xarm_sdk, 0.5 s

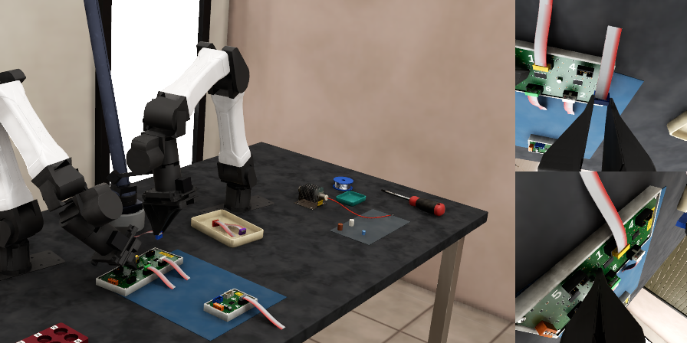R 227 -128 25, 26 70 -66, -24 71 66, 0. L 185 -34 70, 21 6 -98, -28 96 0, 16. Camera 1462 -980 779, -68 65 -34, 67 74 7
right.set_servo_cartesian([227.3, -128.0, 24.9, 135.2, 20.8, 179.3])
right.set_gripper_position(0)
left.set_servo_cartesian([184.6, -33.8, 70.0, -179.8, 12.5, -163.7])
left.set_gripper_position(179)

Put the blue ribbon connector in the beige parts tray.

left.set_servo_cartesian([199.0, 86.2, 71.7, -180.7, 12.5, -163.9])
left.set_gripper_position(66)
